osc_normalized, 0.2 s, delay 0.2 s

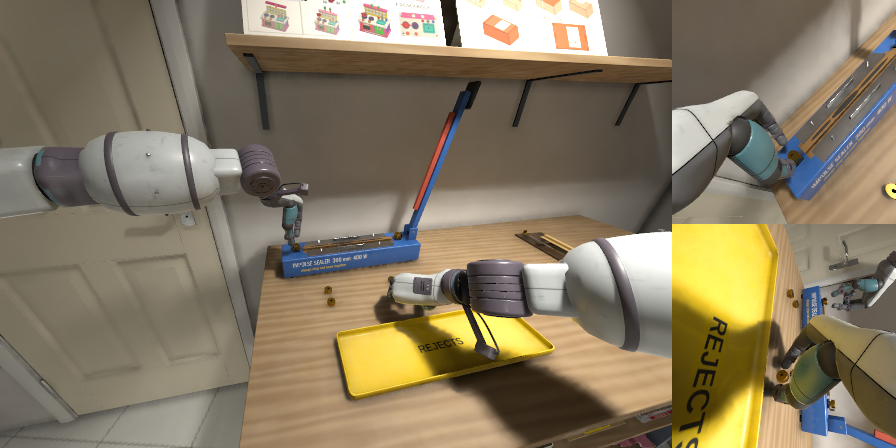R 743 -55 20, 66 -3 -75, 7 100 2, 17, tips 21 32 153, 23 84 155, 9 54 93. L 809 288 124, 2 -1 -100, -99 -11 -1, 14, tips 21 -34 153, 23 -82 155, 9 -54 93. Base. Head 14 26. Camera 265 22 451, 87 22 -44, 24 -97 0

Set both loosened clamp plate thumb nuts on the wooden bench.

[0.000, 0.000, 0.000, 0.000, 0.000, 0.000, 0.72, 0.004, 0.007, 0.000, 0.000, 0.000, 0.000, 0.000, 0.000, 0.000, 0.000, 0.000, 0.000, 0.000, 0.000, 0.000, 0.77, 0.000, 0.000, 0.000, 0.000, 0.000, 0.000, 0.000, 0.000, 0.000, 0.000, 0.000, 0.000, 0.000, 0.000]
